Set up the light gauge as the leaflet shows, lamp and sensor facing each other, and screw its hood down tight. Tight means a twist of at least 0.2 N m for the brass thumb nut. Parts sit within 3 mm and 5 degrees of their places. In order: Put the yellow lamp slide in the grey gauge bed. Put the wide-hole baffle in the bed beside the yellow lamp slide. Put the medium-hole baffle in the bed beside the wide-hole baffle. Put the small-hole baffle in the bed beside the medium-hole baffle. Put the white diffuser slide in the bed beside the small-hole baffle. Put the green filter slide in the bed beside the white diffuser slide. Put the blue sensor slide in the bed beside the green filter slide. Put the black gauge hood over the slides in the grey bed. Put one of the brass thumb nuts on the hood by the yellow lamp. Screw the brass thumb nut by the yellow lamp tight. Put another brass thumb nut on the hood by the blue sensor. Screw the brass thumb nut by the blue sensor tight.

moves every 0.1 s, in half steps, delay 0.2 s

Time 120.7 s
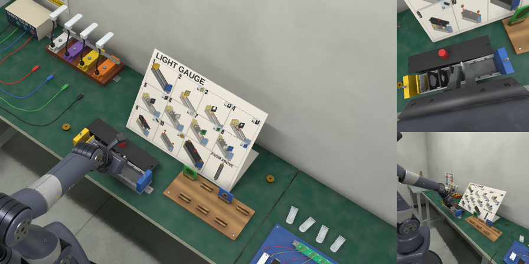C554 R479862486536580548579501439013e423781389

R538474500500536500511
R544488501500536498500
R546496501502536498500
R546500501502538498500
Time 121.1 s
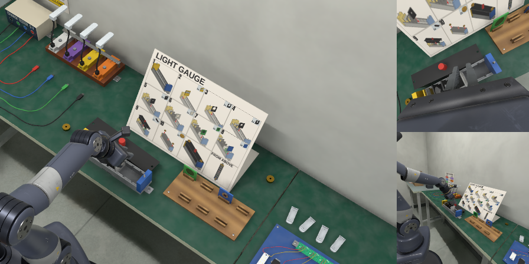C554 R486856487547580537561501421024e425780392

R546502499500538500500
R546502501500536500500
R546502499500536498500
R544502499500536498500
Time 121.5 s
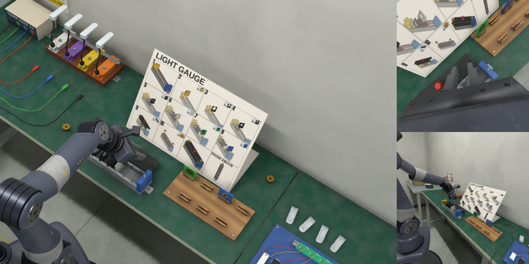C554 R496856487556580523537501407024e429779401

R544502499500536498500
R544502499500538500500
R544502499500538500500
R544502499500536498500
